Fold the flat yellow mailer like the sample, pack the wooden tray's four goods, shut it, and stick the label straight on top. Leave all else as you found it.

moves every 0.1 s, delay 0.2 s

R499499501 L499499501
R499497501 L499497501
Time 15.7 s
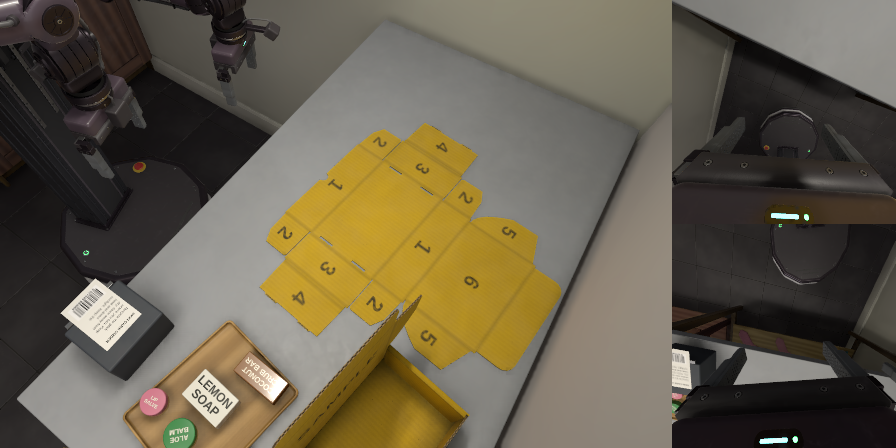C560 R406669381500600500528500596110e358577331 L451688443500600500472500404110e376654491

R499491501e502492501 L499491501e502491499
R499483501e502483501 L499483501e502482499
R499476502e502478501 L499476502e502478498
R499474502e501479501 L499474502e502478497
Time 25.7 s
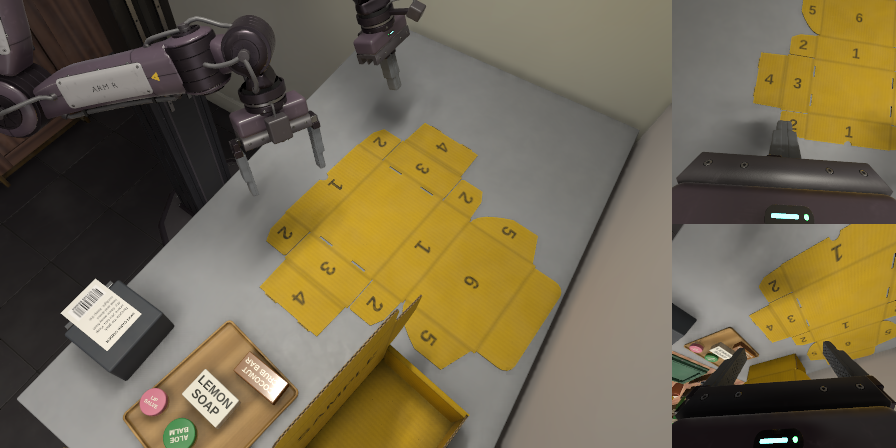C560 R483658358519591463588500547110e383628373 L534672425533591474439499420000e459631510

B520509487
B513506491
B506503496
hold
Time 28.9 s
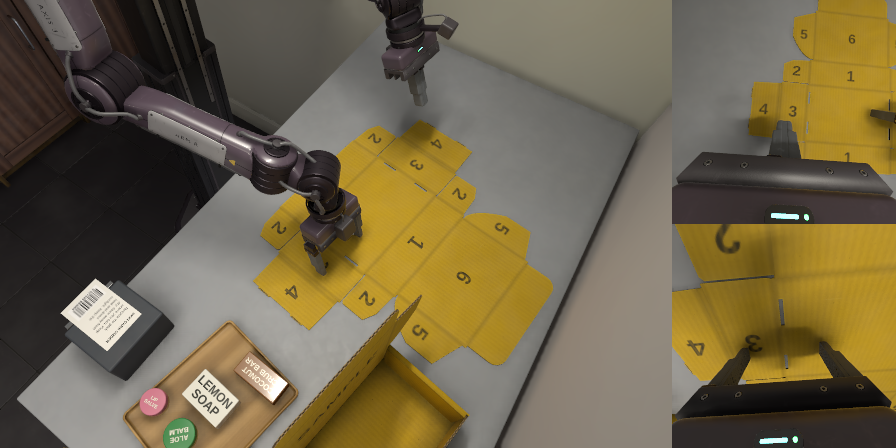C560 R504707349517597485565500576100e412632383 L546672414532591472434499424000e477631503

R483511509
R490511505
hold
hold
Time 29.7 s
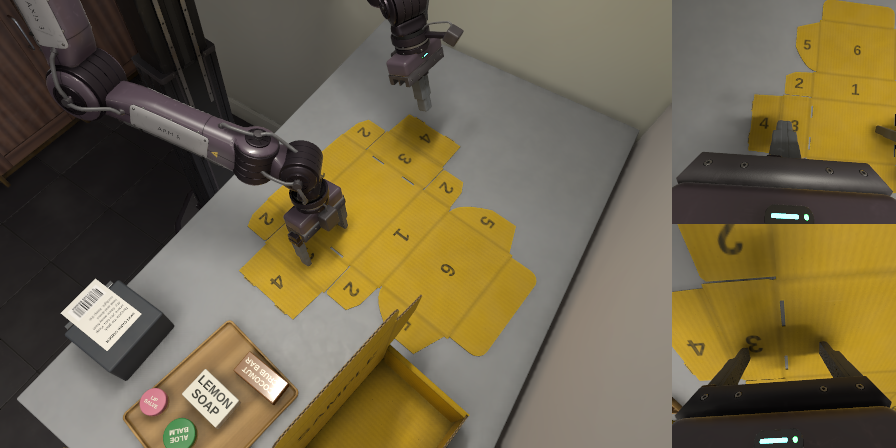C560 R498707353517597485565500576100e404633385 L550676412531591473434500425000e479632500

L536533479502500502500
L533535480502501502500
L525541483
L514544487
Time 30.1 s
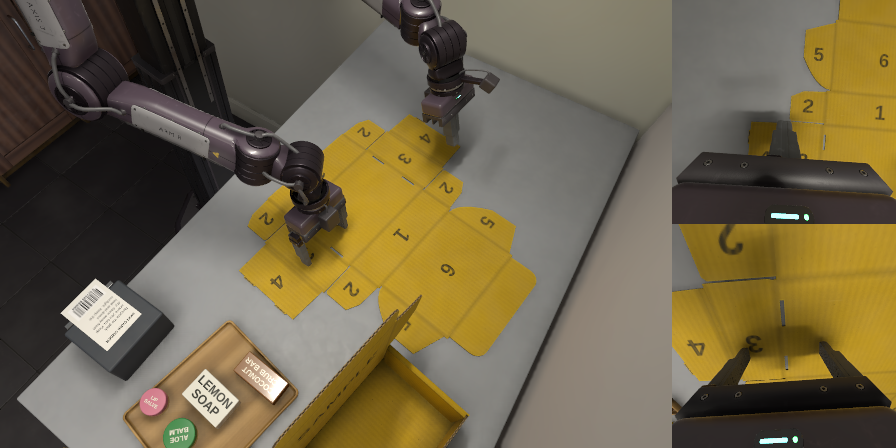C560 R498707353517598486565500576100e405633386 L566691402526593476433500425000e492633485

L504532493
L498515495
L494505494500500500500
L492500492
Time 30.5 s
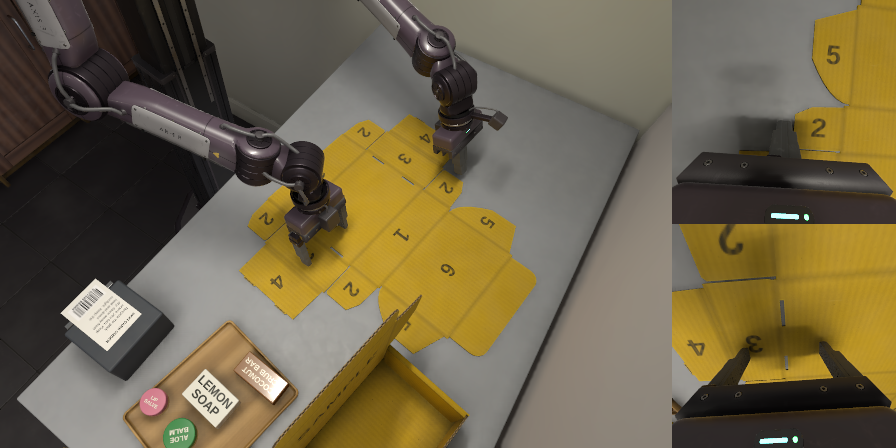C560 R498707353516598486565500576100e405633386 L572707397525594477433500426000e501630476

L494495494
L494490494
L492483493
L490476490
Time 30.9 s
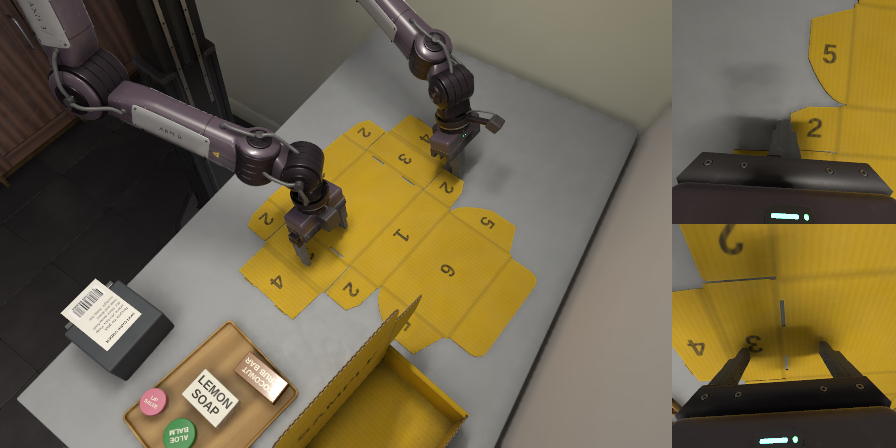C560 R498707353516598486565500576100e405633386 L570706396526594477434500425000e501630475

L485474484
L480476479
R498510502 L474487474
L471499471
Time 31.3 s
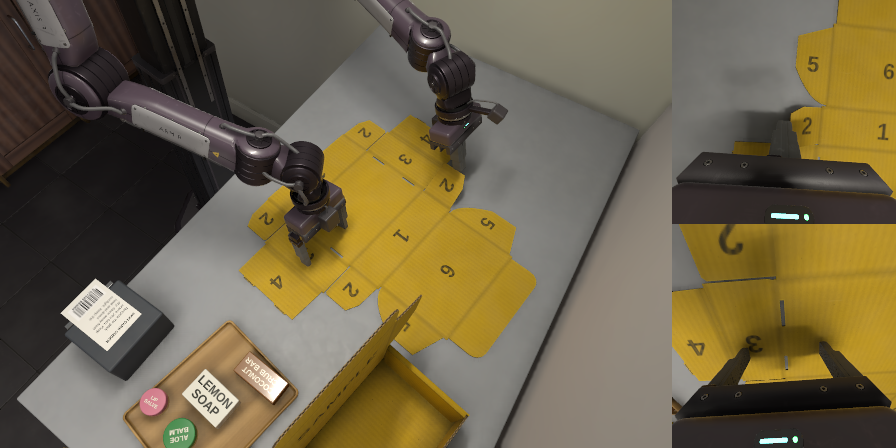C560 R498707353516598486566500576100e405633386 L567695392526594477434500425000e499630475

L476507473
L479511476
L481515480
L483517483
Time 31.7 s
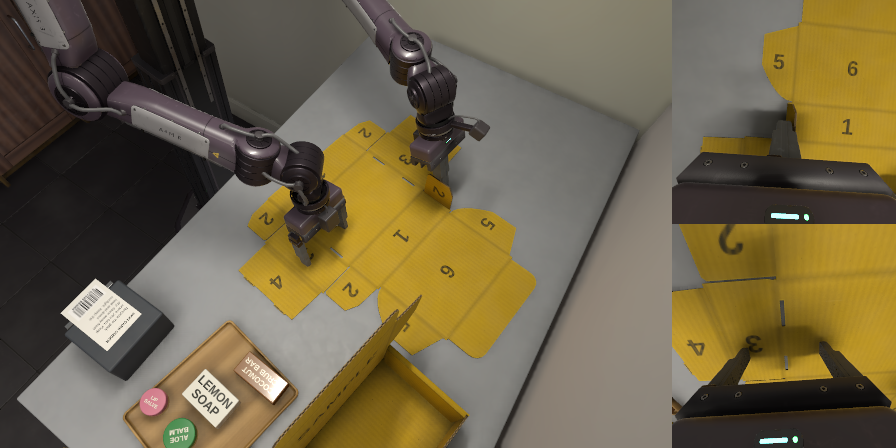C560 R498707353516598486566500575100e405633386 L556695380526594477433500426000e498630471

L489519488
L493519492
L497513497
L500505501
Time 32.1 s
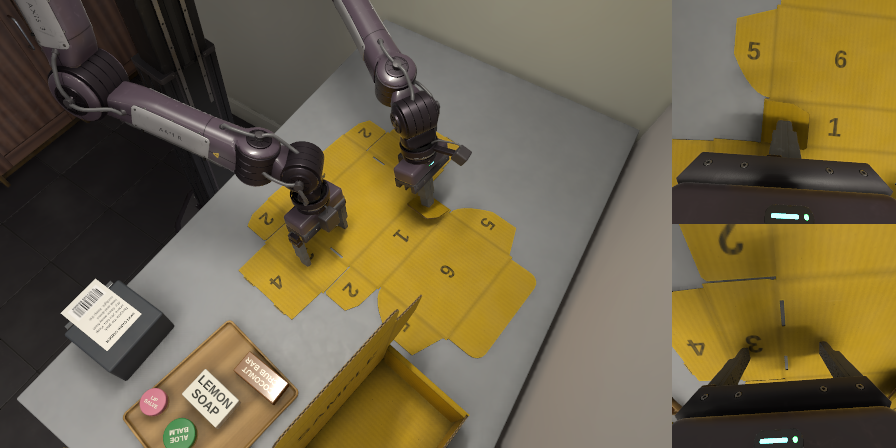C560 R498707353516598486566500575100e405633386 L550703373526594477433500426000e498629465

L504490506
L510477512
L517469518
L521469522
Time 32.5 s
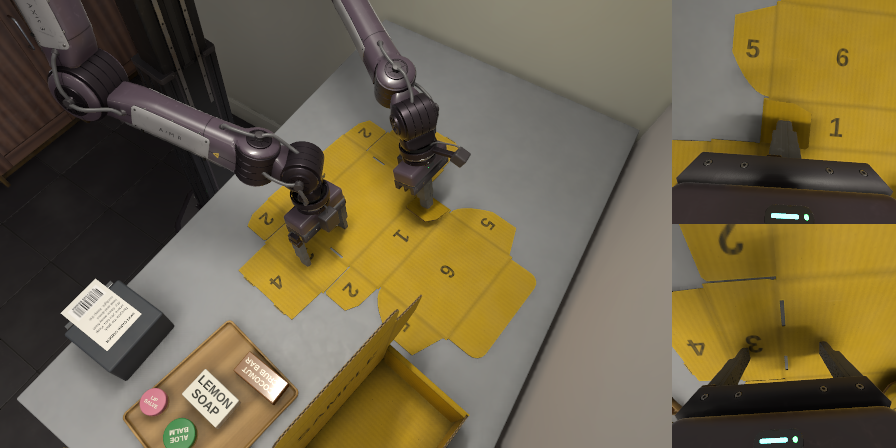C560 R498707353516598486566500575100e405633386 L550703374525594477433500426000e498629465

L514481516
hold
L500500500
hold
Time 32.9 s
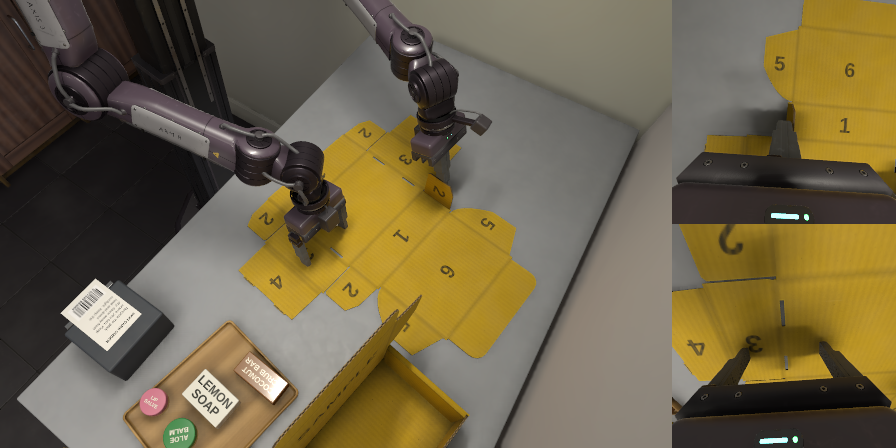C560 R498707353516598486566500575100e405633386 L557692382525594477433499426000e498630472

hold
hold
L501500499
L501500498
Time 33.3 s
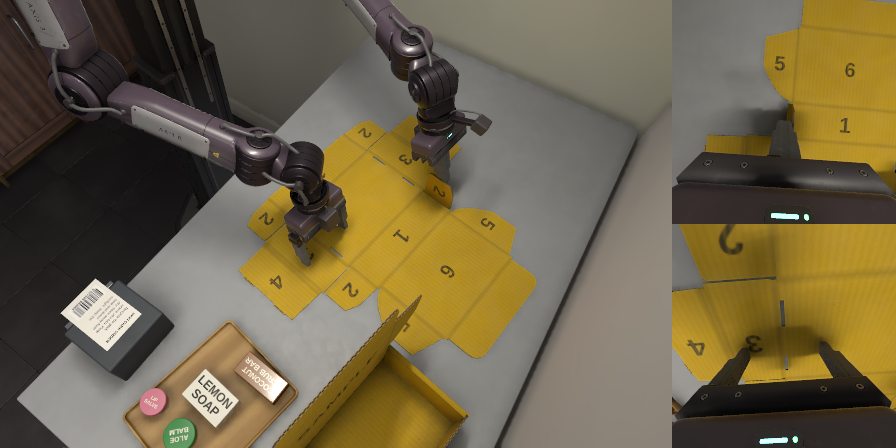C560 R498707353516598486566500575100e405633386 L557692382525594477433500426000e498630472

hold
hold
hold
L502496521
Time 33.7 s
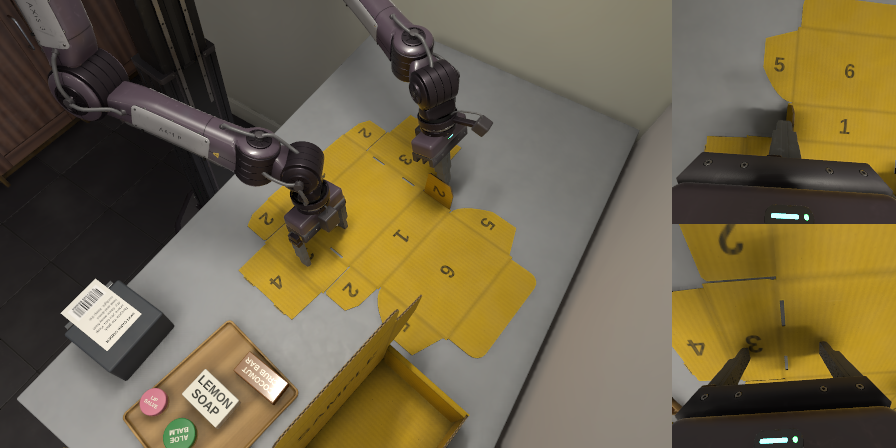C560 R498707353516598486566500575100e405633386 L558692381525594477433500426000e498630471

L503493542
L497497550
L488501547
L480505544
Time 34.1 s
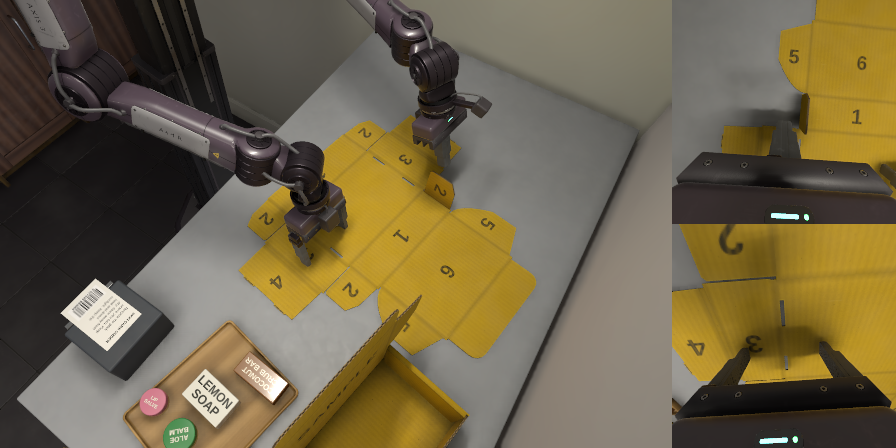C560 R498707353516598486566500575100e405633386 L558690390525594477433500426000e494632478

L474508541
L472510540e477495540
L472510540501501500500
L473510540
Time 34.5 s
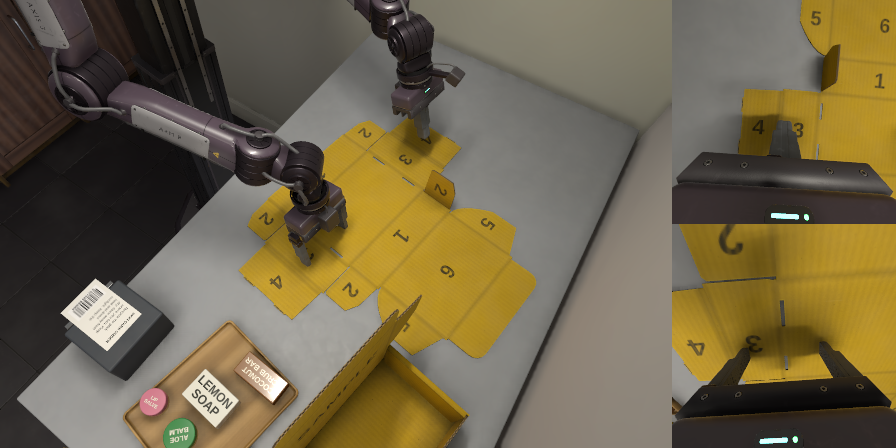C560 R498707353516598486566500575100e405633386 L549692412525594477433500426000e482633495

L473513538500500500500
L478524528
L484534516
L490527506
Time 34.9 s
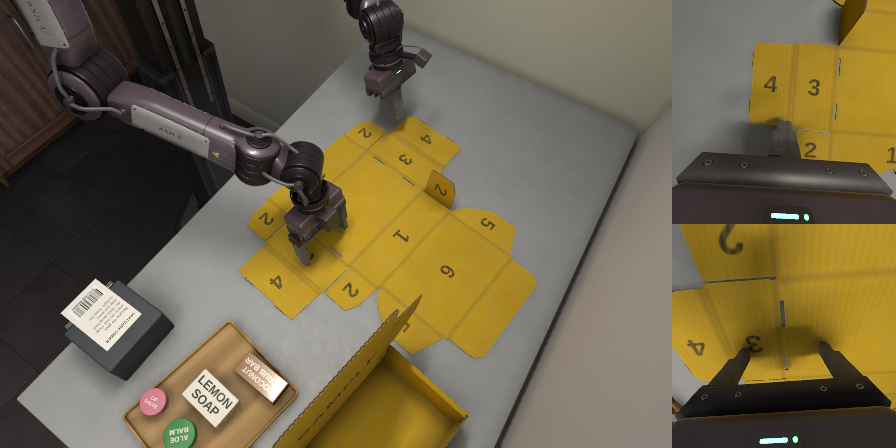C560 R498707353516598486566500575100e405633386 L537698429526594477433500426000e473628512

L494514499
L494506493
L493501491
L493496492
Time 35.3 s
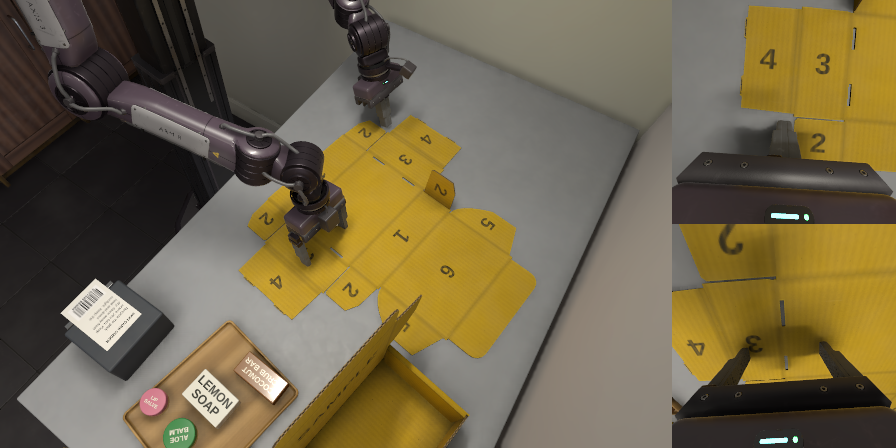C560 R498707353516598486566500575100e405633386 L533707432526594477433500426000e472626516

L495491494
L495482492
L492476489
L487473483
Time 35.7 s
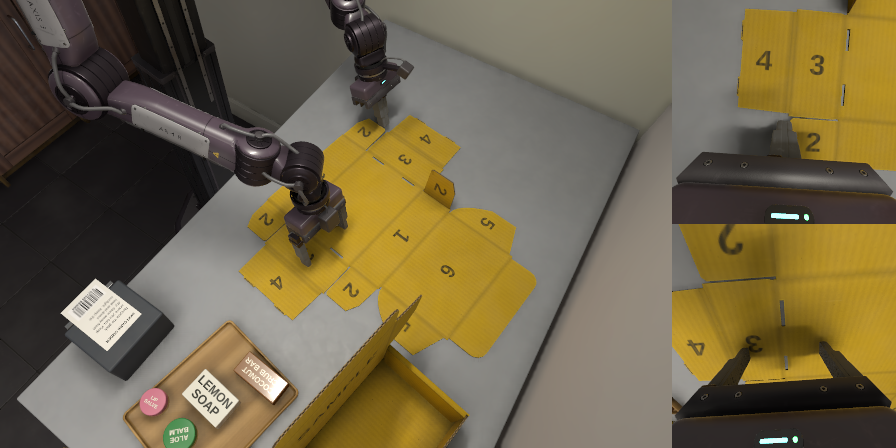C560 R498707352516598486565500576100e405633386 L531705430526594478433501426000e473626516

L482475478
L477485472
L473498468
L476507471
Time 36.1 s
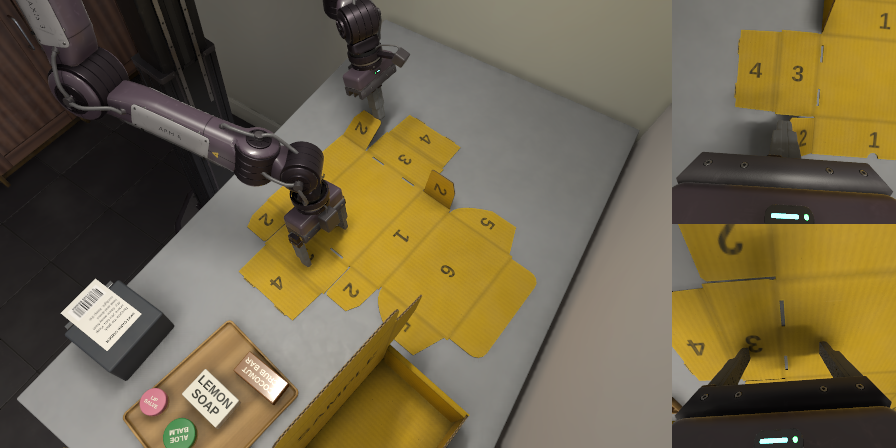C560 R498707352517598486565500576100e405633385 L526693425526594478433501426000e474626517

L479512476
L481515480
L483516482
L488518487
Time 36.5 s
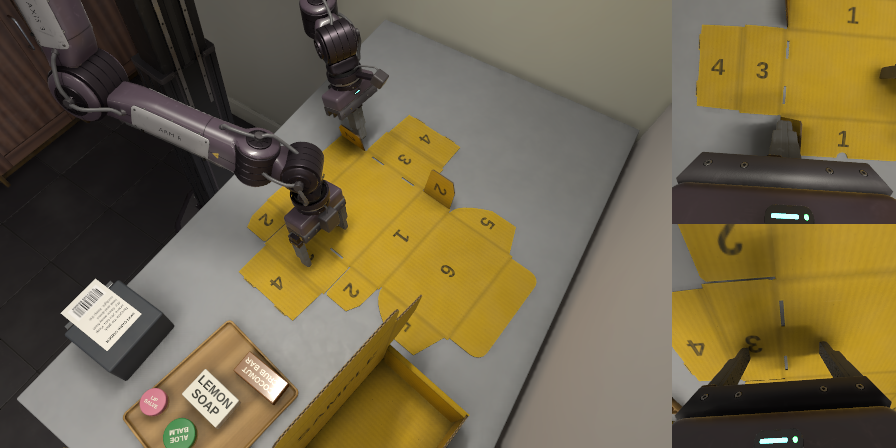C560 R498707352517598486565500576100e405633385 L516697413526594477433500426000e482628512

L493519492
L496514497
L499505500
L504491505
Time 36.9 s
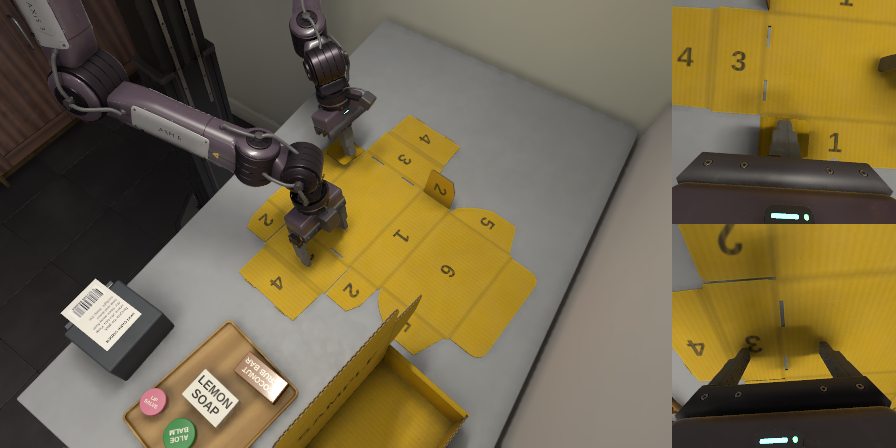C560 R498707352517598486565500576100e405633385 L511705408526594477433500426000e483630506

L510477511
L517469519
L521469523
L514481516
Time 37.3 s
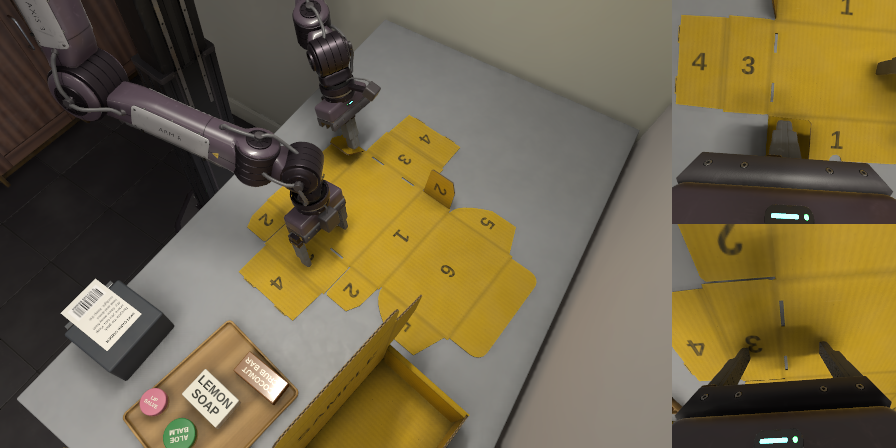C560 R498707352517598486565500576100e405633385 L514699411525594477433500426000e483629509

L505494505
hold
hold
hold
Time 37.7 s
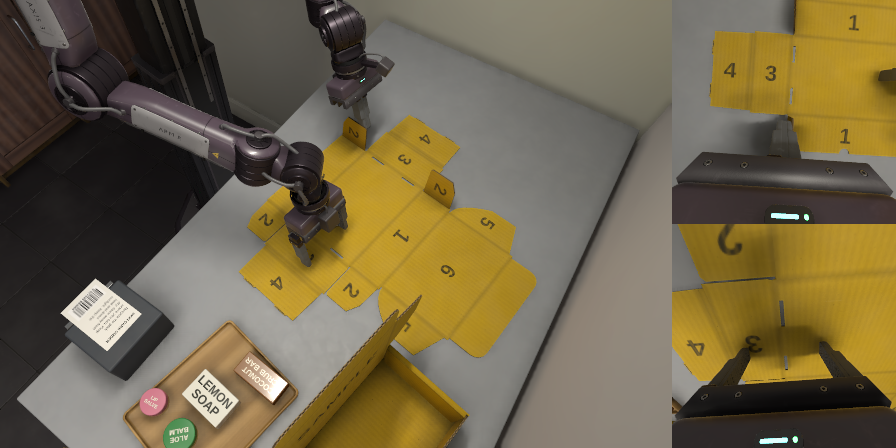C560 R498707352517598486565500576100e405633385 L519692417525594477433500426000e480627515

L514488487501500501540
L528478473503500503540
L535482465503500504540
L535495463503499504540
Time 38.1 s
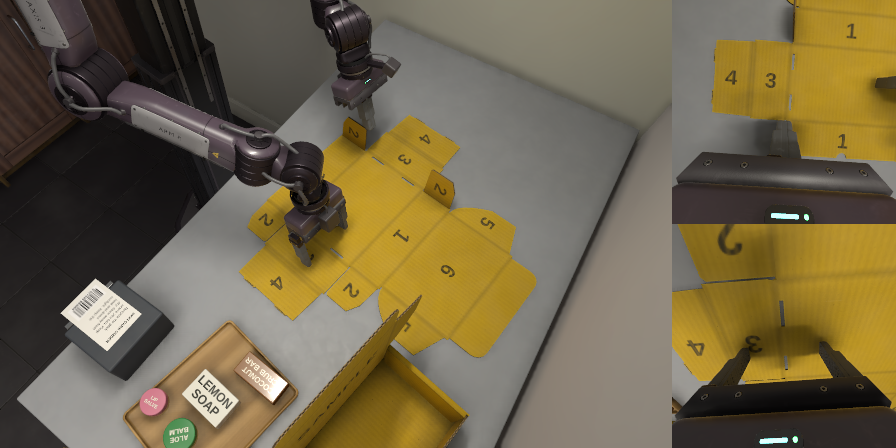C560 R498707352517598486565500576100e405633385 L521690414525594477433500426000e480628512

L530512467503499503540
L523526474503500503540
L511540488503500503540
L500547500502500503540
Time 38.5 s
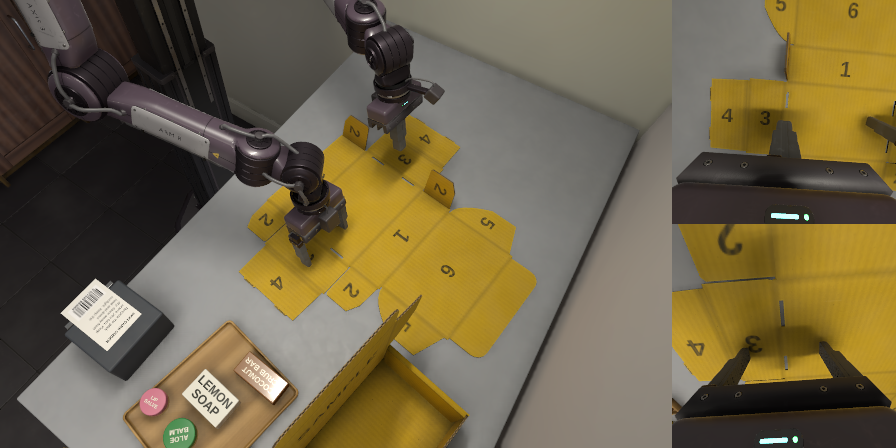C560 R498707352516598486565500576100e405633385 L536688399520596482433500426000e483634489

L496537504501500502540
L498521502500500500540
L499514501500500499540
R497508503 L499513502500500500540
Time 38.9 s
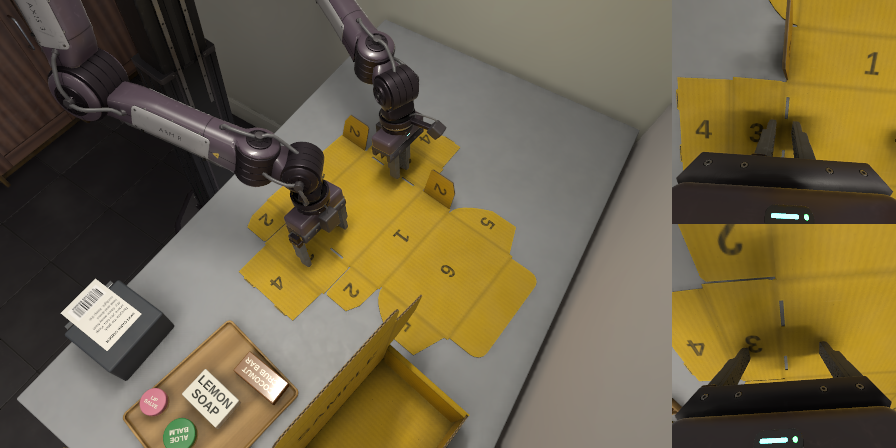C560 R498707352517598486565500576100e405633386 L538706396515598486433500426029e485634480

R497500502 L499514503500500500540
R497488499501500501460 L501514506501499501540
R501472487 L503514509501499501530
R504464478
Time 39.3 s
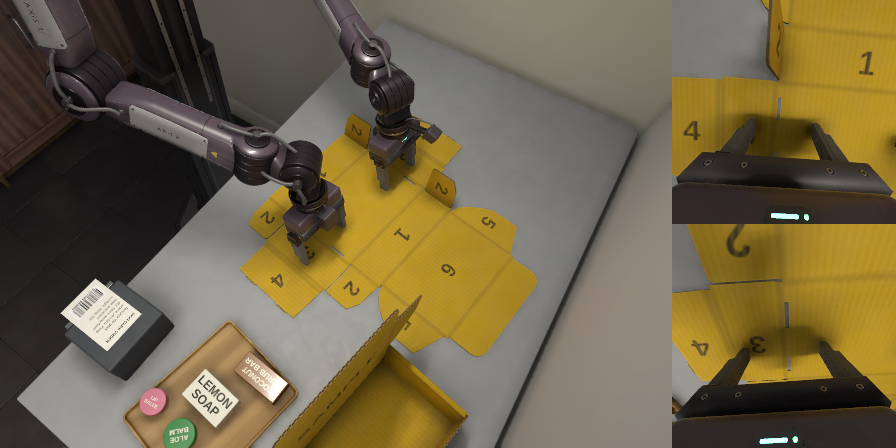C560 R497707353516598486565500576100e405633386 L537707395517597485433500426078e486633480

R502476483
hold
hold
hold
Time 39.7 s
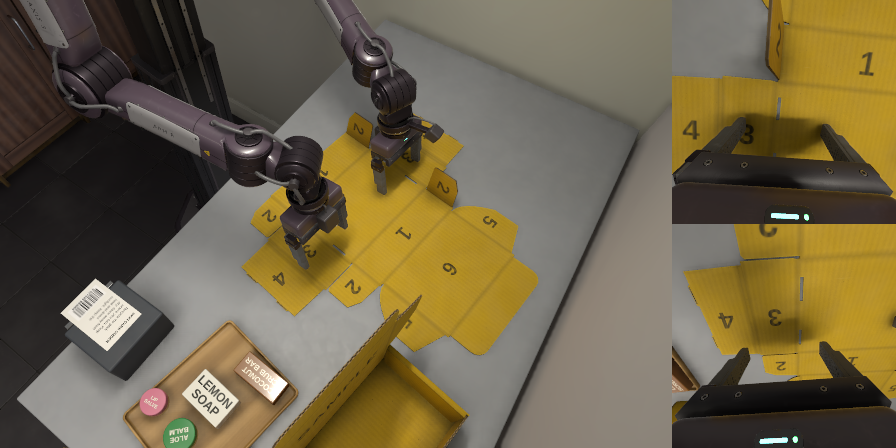C560 R497695346516598487565499576100e406633387 L538707395516598485433500426108e486633480

hold
hold
hold
hold
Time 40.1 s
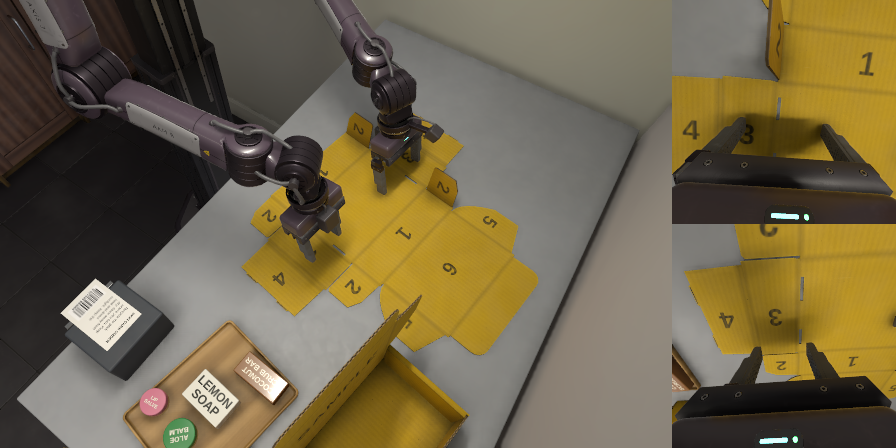C560 R497695346516598487565500576063e406633387 L538707395516597485433500426108e486633480

hold
hold
R503500501
hold
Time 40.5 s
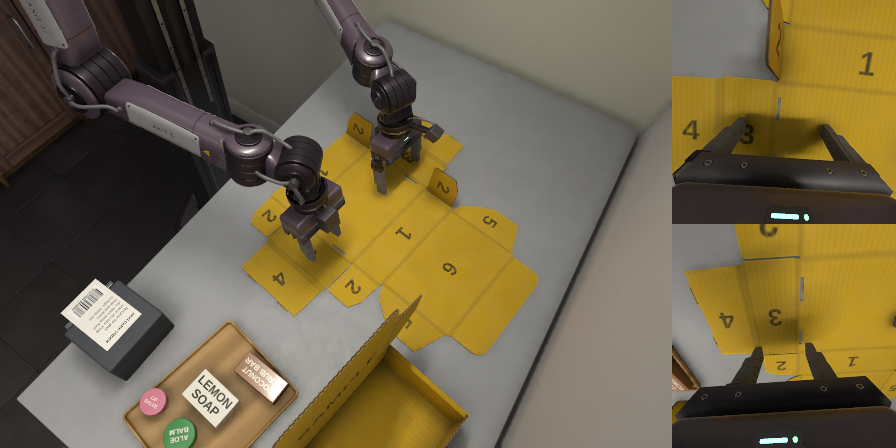C560 R497695346516598487565500576060e406633387 L538707395516597485433500426108e486633480

hold
hold
R503501485498501499460 L499514505
R505502469496501497460 L499514504
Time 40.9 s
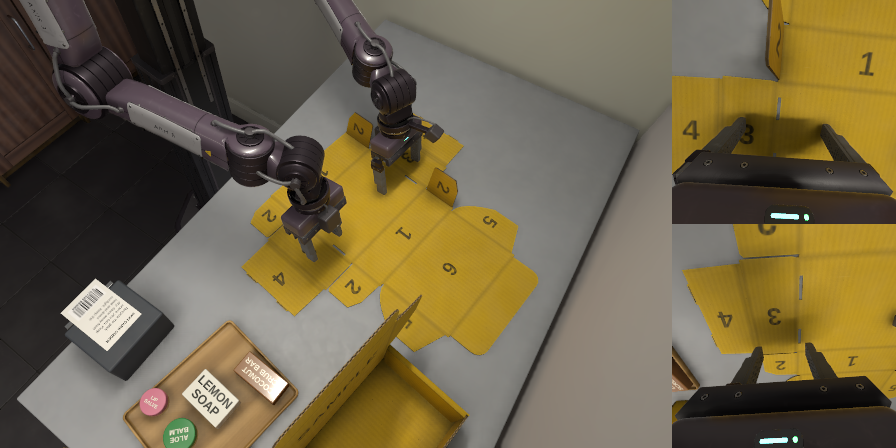C560 R498695346516598487565500576060e407633387 L538707395516597485433500426108e486633480

R505502463496501496460 L499514503
R505502463497501496500e504496483 L499514502
R505505463496501496460
R505509466496502496462
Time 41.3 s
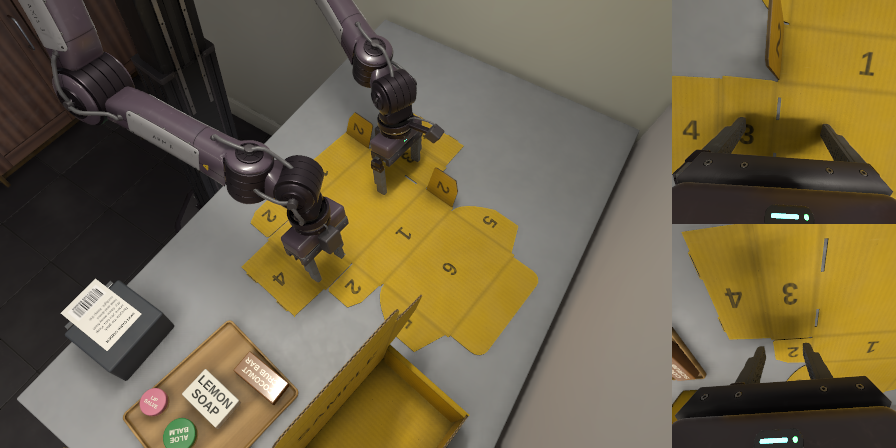C560 R500696333520596482566500575045e408632383 L538707395516598485433500426108e486633480

R505519477498501497500
R505527489499500498500
R505523498
R504513503
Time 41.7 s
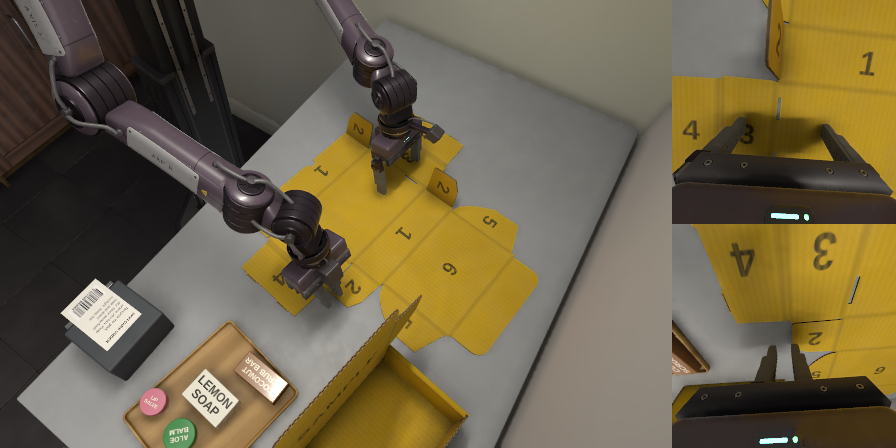C560 R502702321525594478567500574014e411630375 L538707395516598486433500426108e486633479

R506504506
R508500509
R507496507
R507490508
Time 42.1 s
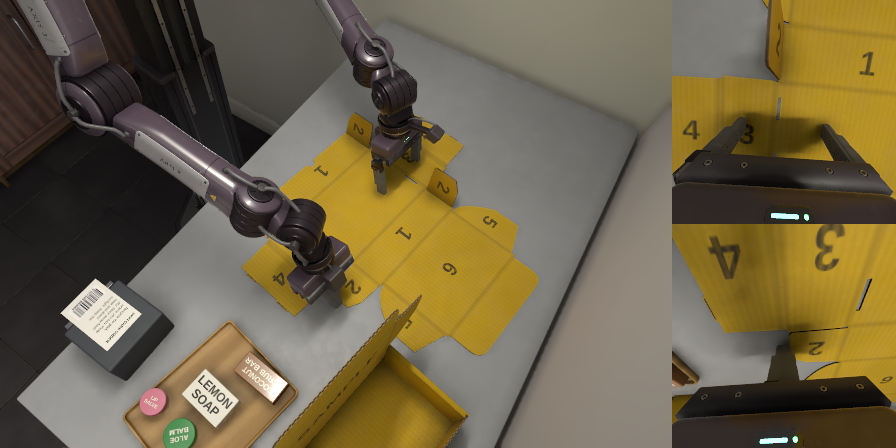C560 R503707322525594477568500574000e414629374 L538707395516598486433500426108e486633479

R508483510
R510477513
R515475519
R519477524
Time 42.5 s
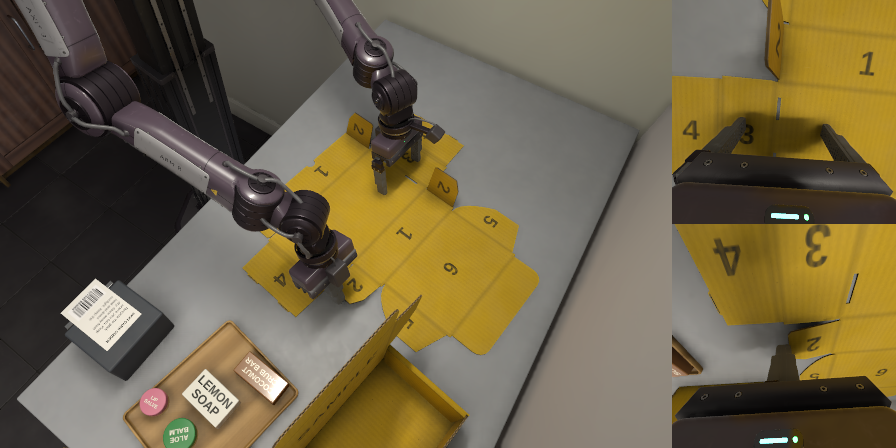C560 R505702322525594476568501573000e413629375 L538707395516598486434500425108e486633479

R524487529
R527500532501499500500
R526510529
R522512523
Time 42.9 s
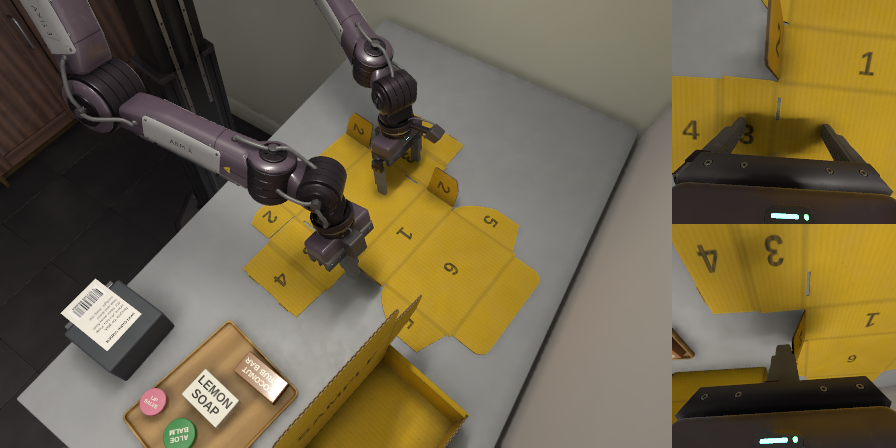C560 R513693332525594477567500574000e415630377 L538707395516598485434500425108e486633479

R519515521
R516517518
R512519513
R507519507
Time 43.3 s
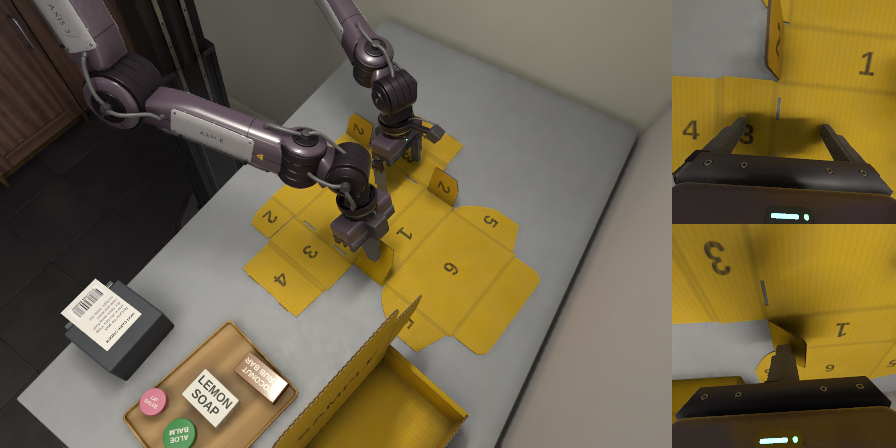C560 R522699342525594476568500574000e422629378 L538707395516598486434500425108e486633479

R503513503
R500505500
R495491495
R490478489
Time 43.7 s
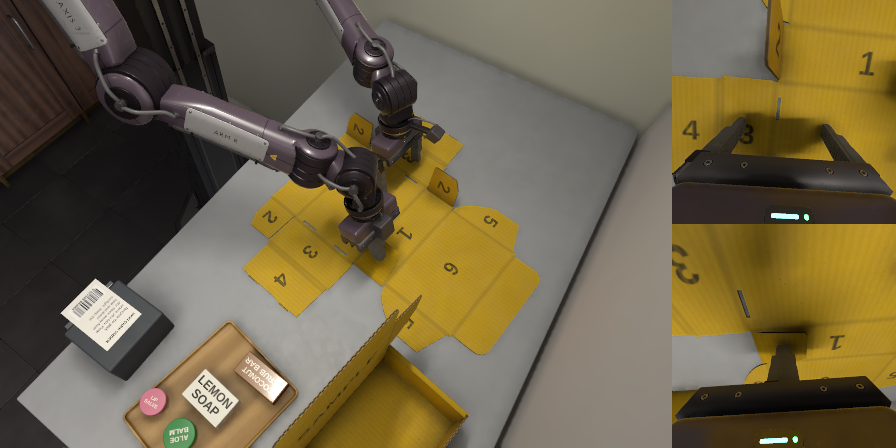C560 R525705345525594476568500574000e427628378 L538707395516598486434500425108e486633479

R483469481
R480469477
R486481484
hold
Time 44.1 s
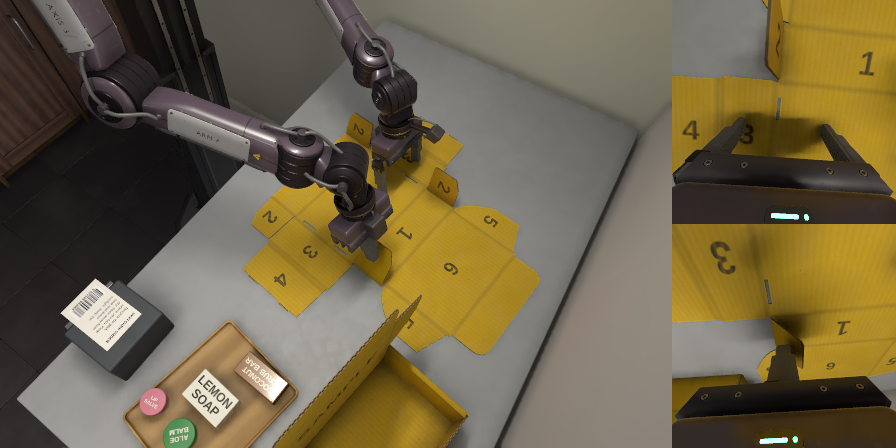C560 R520697340526594477567500574000e421629378 L538707395516598486434500425108e486633479

hold
R501501500
hold
hold
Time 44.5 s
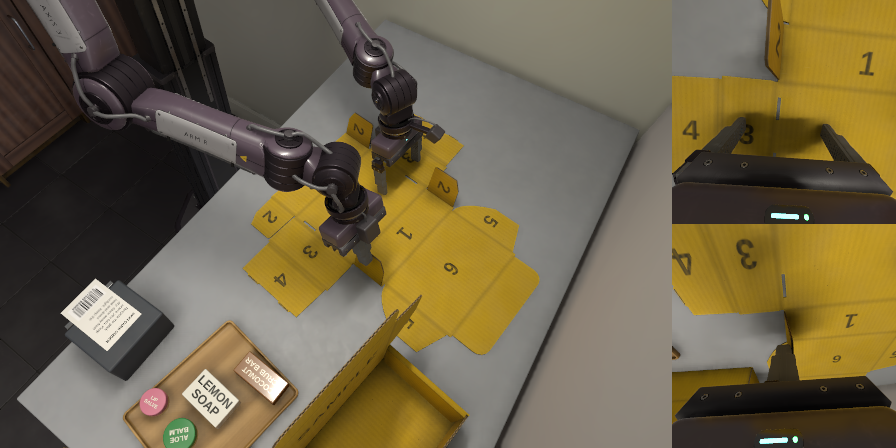C560 R517692336525594477567500574000e418630378 L538707395516598486434500425108e486633479

R500501499
R500501499
hold
hold
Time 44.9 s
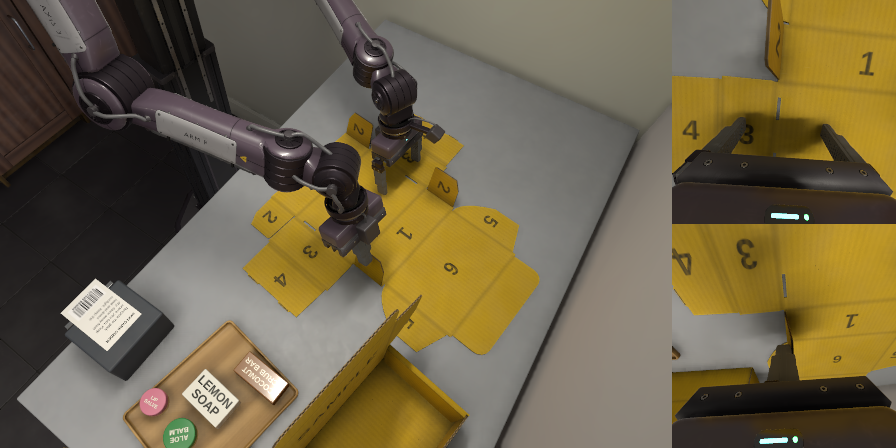C560 R517692336525594477568500574000e418630378 L538707395516598486434500425108e486633479

R480496494
R459493491
R451496498
R453501507
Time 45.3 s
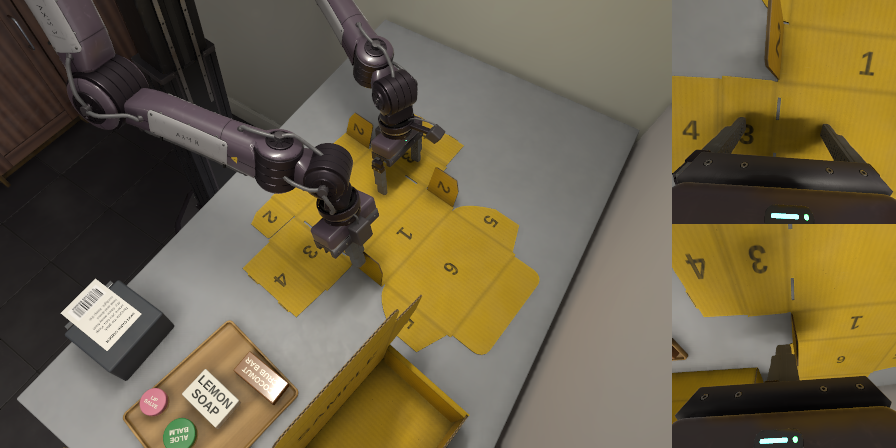C560 R513691335525594477567500574000e415630378 L538707395516598486434500425108e486633479

R456506515
R458508521
R458509524e455493513
R458510523e455489510
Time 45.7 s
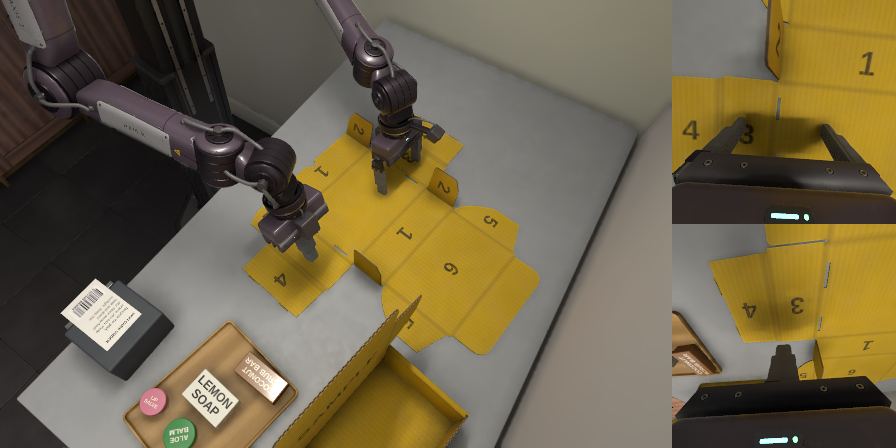C560 R490691339526594477567500574000e396632386 L538707395516598486434500425108e486633479

R458511523500499500500e456486509
R461514523
R471525519
R483534514
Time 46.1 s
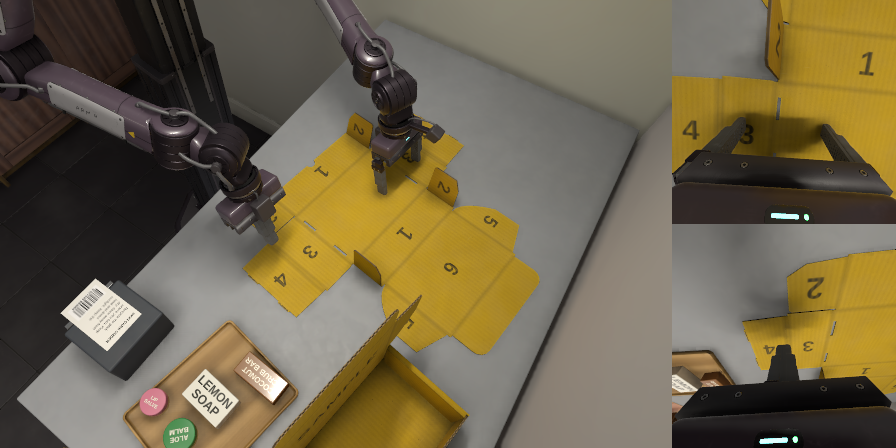C560 R471696350526594477567500574000e376628391 L538707395516598485434500425108e486633479

R494527508
R501514505
R506506506
R509501508
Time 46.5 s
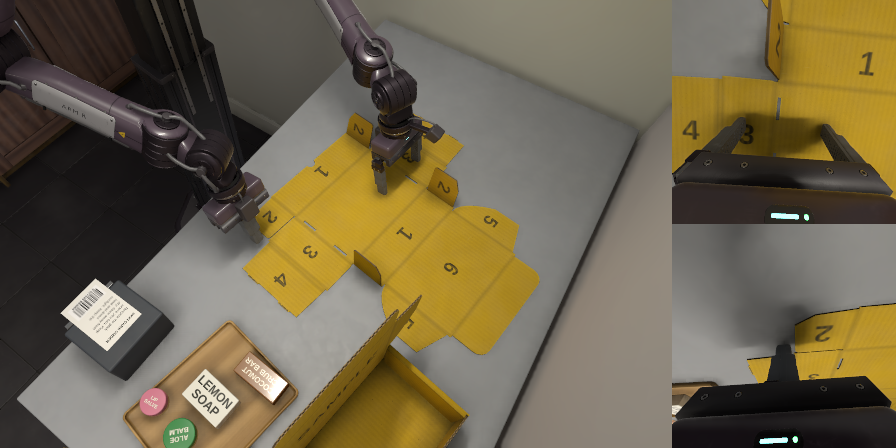C560 R464707355526594477567500574000e368624391 L538707395516598485434500425108e486633479

R508497507
R506491505
R508482507 L498514502
R511476510
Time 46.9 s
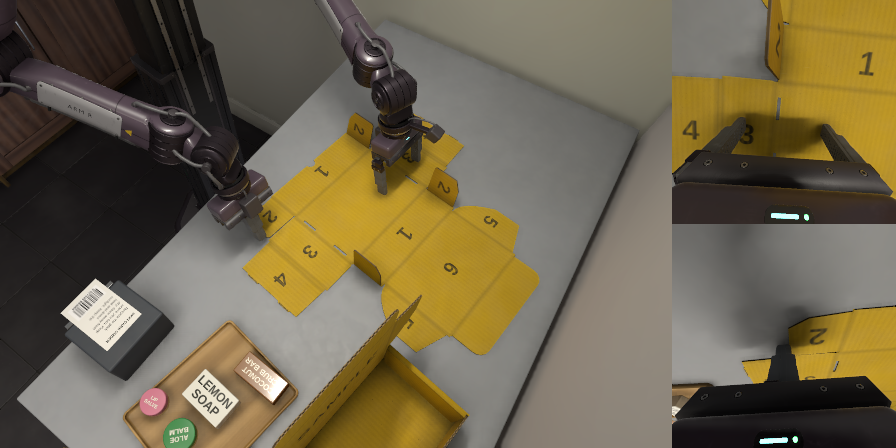C560 R465707357525594476567501574000e370625390 L538707395516598485433500425108e486633479

R516474515
R521476521 L498514502501500501500
R527485527
R530498530
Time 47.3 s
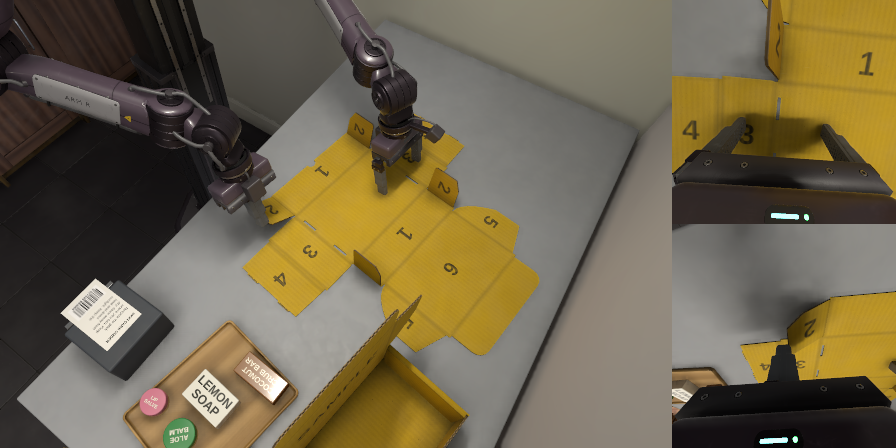C560 R468696360525594476567501574000e369624390 L538707395517598485433500426108e486633479

R527508525
R522512522
R519515521
R517518518
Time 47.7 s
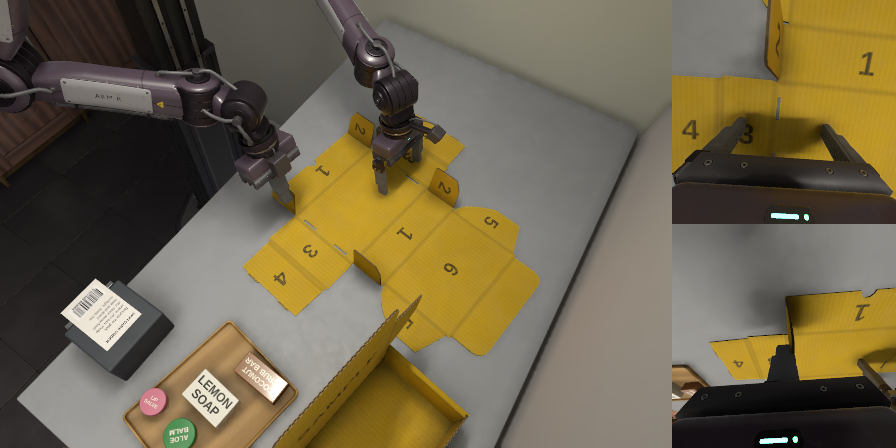C560 R480695372526594476567500574000e376627384 L539707395516598485433500426108e486633479

R512519513
R507519508e510503502
R503514503e505502501
Re501501501
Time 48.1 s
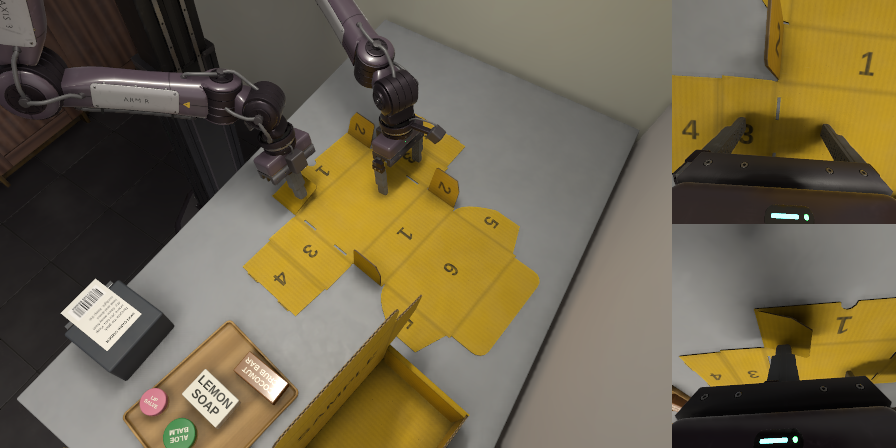C560 R485703379526594476567500574000e385630383 L539707395516598485433500426108e486633479

R496491495
R491478489
R484470480
R480470477
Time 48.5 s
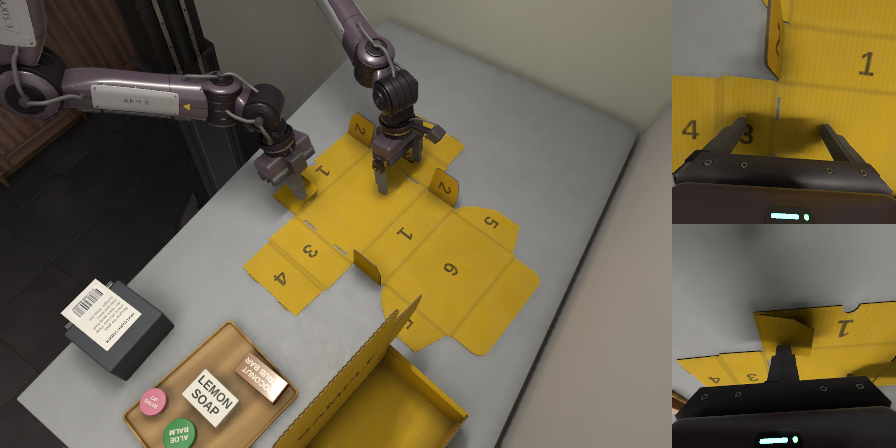C560 R484702378526594477567500574000e385630383 L539707395516598485433500426108e486633479

R486481484
R496493494
hold
hold
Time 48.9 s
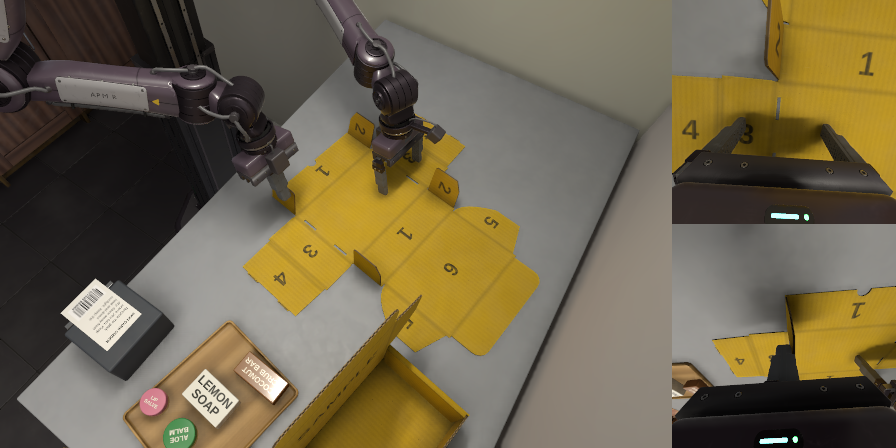C560 R478692371526594477567500574000e375627384 L539707395516598485433500426108e486633479

hold
hold
R480500507
R461501515
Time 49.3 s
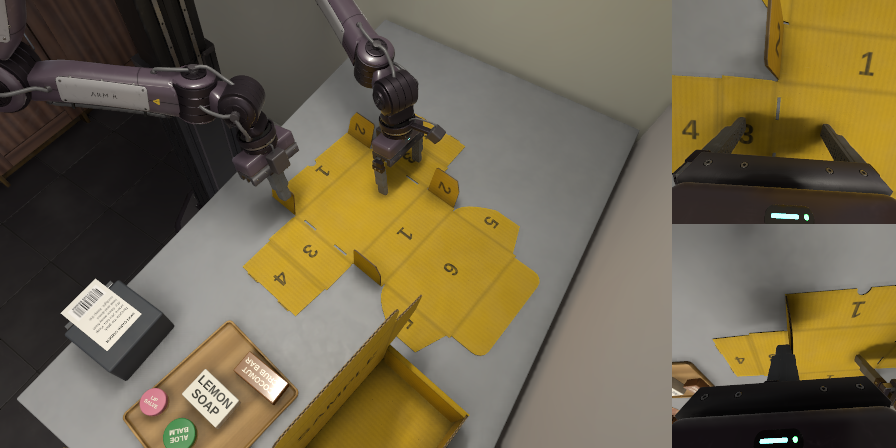C560 R478692371526594477567500574000e375626384 L539707395516598485433500426108e486633479

R460508522500501500500
R472518525
R494529523
R512533518
